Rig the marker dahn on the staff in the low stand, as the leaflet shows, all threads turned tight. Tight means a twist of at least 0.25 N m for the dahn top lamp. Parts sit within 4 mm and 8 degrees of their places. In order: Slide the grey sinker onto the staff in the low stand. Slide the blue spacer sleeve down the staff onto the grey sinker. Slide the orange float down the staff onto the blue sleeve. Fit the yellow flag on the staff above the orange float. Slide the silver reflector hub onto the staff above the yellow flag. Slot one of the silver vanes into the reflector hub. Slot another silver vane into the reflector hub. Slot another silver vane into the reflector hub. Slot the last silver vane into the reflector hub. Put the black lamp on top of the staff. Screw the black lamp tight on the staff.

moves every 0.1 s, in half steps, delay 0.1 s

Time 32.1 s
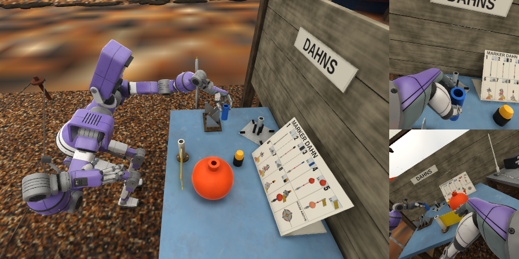C544 R414651360526547584595500470096t515488623i521606624m504606625r487607622e358699345 L538663465522574437405500467027t515474624i524432625m506433625r490457556e449667522

L471430582500496500500e487470557
L471436582500494500500
L471438584
L471442584501496502500
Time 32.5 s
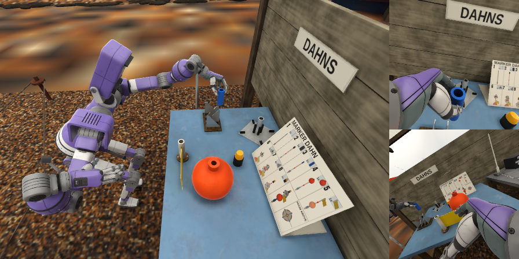C544 R414651360526547584595500470096t515488623i521606624m504606625r487607622e358699345 L532649483525574438407501464027t515474624i524432625m506433625r490457556e446662534

L472444586500494500500
L469446586500494500500
L469448588
L468446591500496500500
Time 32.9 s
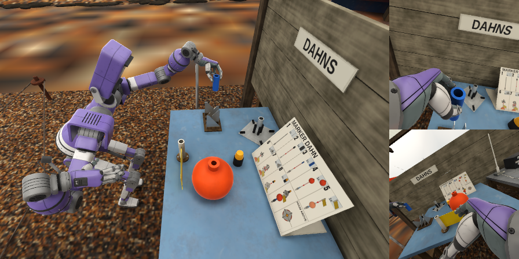C544 R414651360526547584595500470096t515488623i521606624m504606625r487607622e358699345 L525637502527574439408501460027t515474624i524432625m506433625r490457556e442657543

L470452590500494500500
L468452594500494500500e473472540
L468458594501494502500e472468539
L466458595500494500500
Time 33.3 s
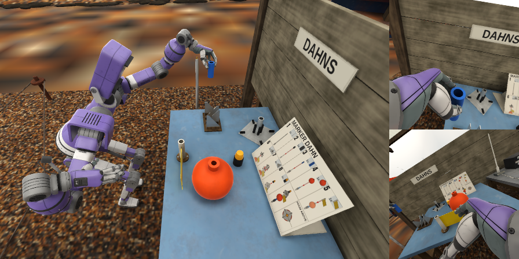C544 R414651360526547584595500470096t515488623i521606624m504606625r487607622e358699345 L520628519529574440410501457027t515474624i524432625m506433625r490457556e438653549

L466462595500494500500
L468464594500494500500
L466468595500494500500
L466470598500494500500
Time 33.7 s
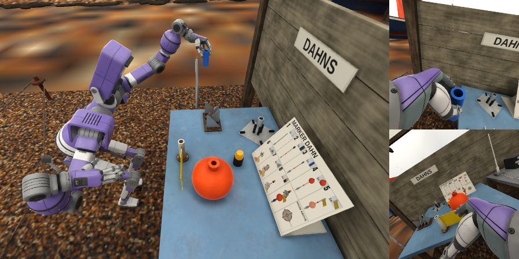C544 R414651360526547584595500470096t515488623i521606624m504606625r487607622e358699344 L513620539532574441412501453027t515474624i524432625m506433625r490457556e432647556

L465474601500494500500
L465480601501494502500
L465488601501492502500
L467498592500492500500
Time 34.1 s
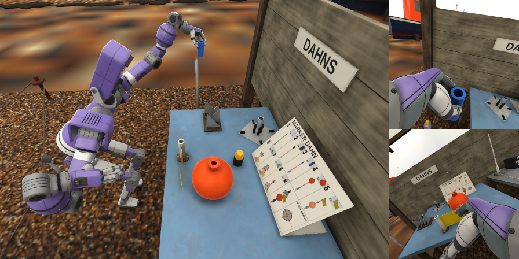C544 R414651360526547584595500470096t515488623i521606624m504606625r487607622e358699345 L505615563534575443414500449027t515474624i524432625m506433625r490457556e425640561

L473514575
L482526553502496499500
L492532529
L497528510e487528520
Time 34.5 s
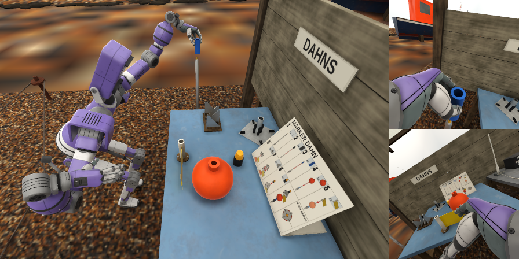C544 R414651360526547584595500470096t515488623i521606624m504606625r487607622e358699345 L501619574536574444416501446027t515474624i524432625m506433625r490457556e421641565

hold
L499504498
hold
hold
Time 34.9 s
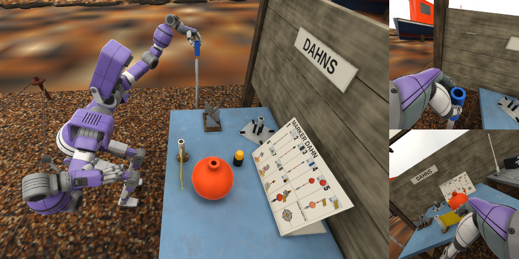C544 R414651360526547584595500470096t515488623i521606624m504606625r487607622e358699345 L500622575536575444416501446027t515474624i524432625m506433625r490457556e420645568

L497510500
L494522499502502499500
L496530501
L498530501502500499500
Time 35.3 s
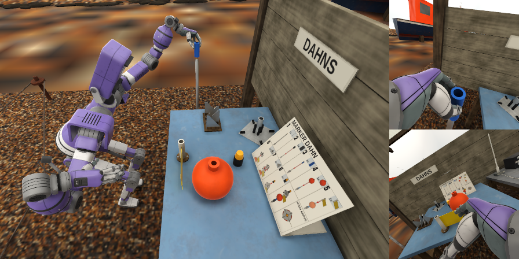C544 R414651360526547584595500470096t515488623i521606624m504606625r487607622e358699345 L500626575536575445415502447027t515474624i524432625m506433625r490457556e418649570

L499530498
L499532498t504464485i497520493m499519490
L500532500
L500532500
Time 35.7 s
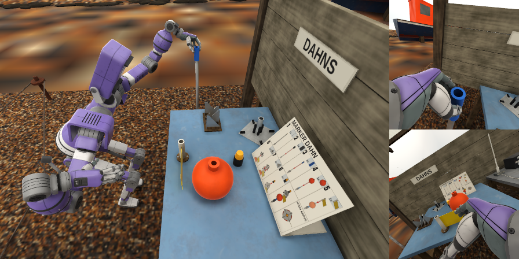C544 R414651360526547584595500470096t515488623i521606624m504606625r487607622e358699345 L500632575537575445415503447027t515474624i523432625m505433625r490457556e416655573

L500538500
L500544500
L500564500
L500582500e458546524
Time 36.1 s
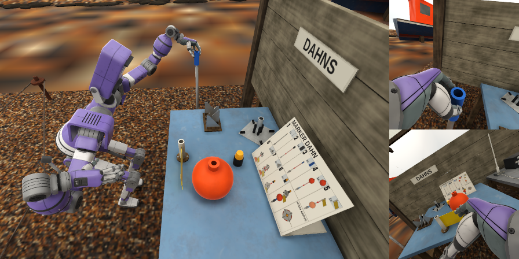C544 R414651360526547584595500470096t515488623i521606624m504606625r487607622e358699345 L500640575537575445415503447027t515474624i523432625m505433625r490457556e413660575

L500592500e449542525
L500596500
L500596500
L500598500
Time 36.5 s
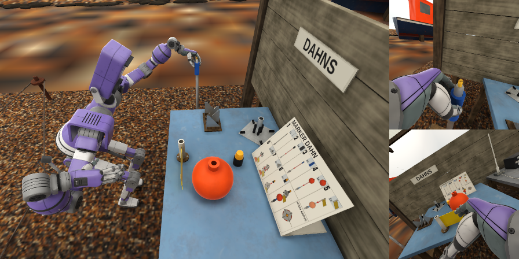C544 R414651360526547584595500470096t515488623i521606624m504606625r487607622e358699345 L500660575537575445415503447027t515474624i522432625m505433625r490457556e403670580

L499598498
L499598498
L498602501t503464485m501519492
L500600500
